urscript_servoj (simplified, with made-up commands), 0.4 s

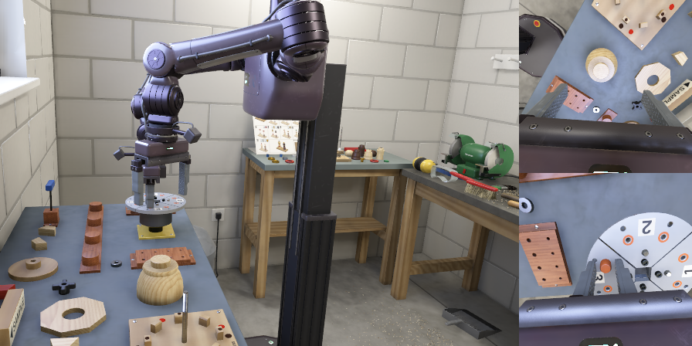R joints 81 3 -109 78 -69 -6 -14, 439 38 121, 0 0 -100, 0 -100 0, 28. L joints 121 68 -133 105 -73 6 67, 439 380 253, 0 0 -100, 84 54 0, 110. Torso joints 915. Base. Camera 538 1333 552, -31 -92 -25, -95 30 7
right: servoj([1.4089, 0.0520, -1.9043, 1.3692, -1.2006, -0.0977, -0.2483])
right: rq_move(191)
left: servoj([2.1064, 1.1874, -2.3251, 1.8377, -1.2773, 0.1113, 1.1655])
left: rq_move(0)
set_torso([0.915])
set_base([0.000, 0.000, 0.0000])

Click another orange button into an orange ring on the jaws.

right: servoj([1.4227, 0.0575, -1.8929, 1.3830, -1.2161, -0.0898, -0.2412])
left: servoj([2.1047, 1.1862, -2.3254, 1.8359, -1.2758, 0.1116, 1.1649])
set_base([0.000, 0.000, 0.0001])
